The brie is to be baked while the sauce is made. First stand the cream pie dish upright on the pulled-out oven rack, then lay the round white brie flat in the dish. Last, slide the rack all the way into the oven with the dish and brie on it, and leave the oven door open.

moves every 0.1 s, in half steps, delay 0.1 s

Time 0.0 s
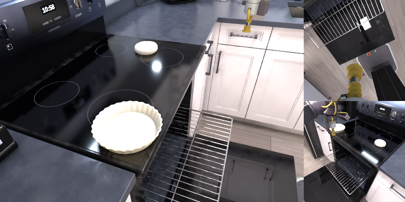C539 R569564410499600500561500579040e591523401

hold
R491502494501502502500
R478504486503506508500
R461506473504514514500
R442510464506520523500
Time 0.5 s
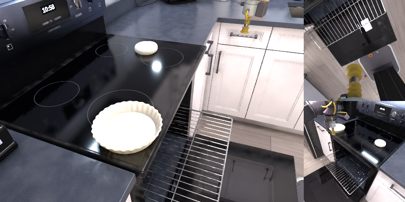C539 R565565408495600502564502577040e590524398

R431512457506522527500
R426512453504524531500
R427512452501524531500
R426512453499524532500
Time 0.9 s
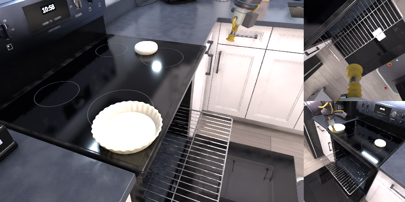C539 R551567399476597507574514565040e585527389

R425514452497524528500
R424514450494524523500
R417514447489524517500
R410514444486524512500
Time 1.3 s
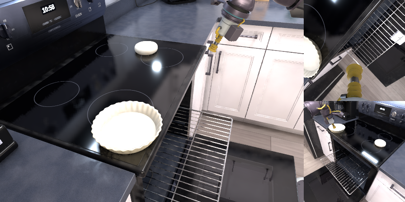C539 R535570388462592509581529551040e577532379

R406516442484526508500
R406516438483528507500
R407518439482528505500
R408518441482528505500
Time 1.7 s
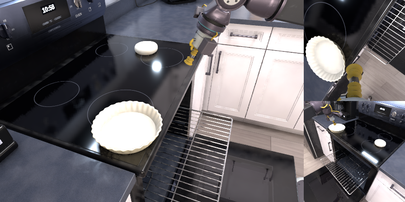C539 R516574376459591506587537532040e560535370

R409520443484526498500
R419520446485524488500
R423522453486524478500
R426524453487524473500
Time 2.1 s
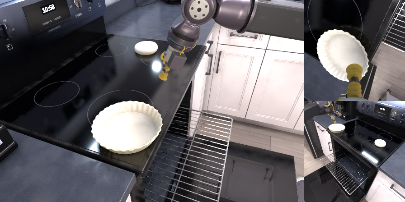C539 R499578365466594503594533511040e540537362

R429528454488524472500
R431532454490522471500
R435540459493522471500
R441548465496522472500
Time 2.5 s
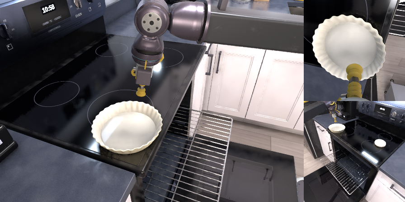C539 R485584356486599500599514494040e517540355

R459548474498520475500
R477542484499516481500
R493526493499508488500
R499510498499504496500
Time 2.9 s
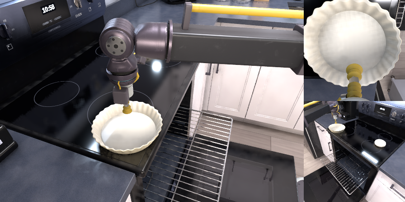C539 R479593352500600500599501483040e504546352

hold
hold
R498516504500500500460
R494536506
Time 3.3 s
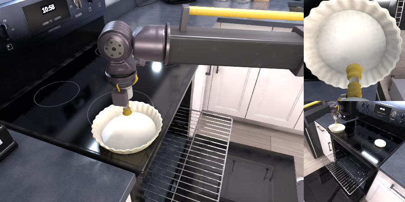C539 R479594352500600500598500482040e504548352

R493556507
R492564506
R495562503
R497554502
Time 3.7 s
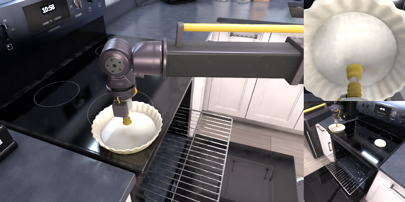C539 R478606353500600500598500482000e503558353

R500538500
R500524500
R500510500
hold
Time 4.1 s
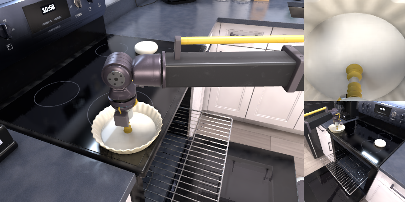C539 R478611354500600500598500482000e502563353

hold
R500494500
R503478501500502500500
R508452502500508500500
R524432503500514500500
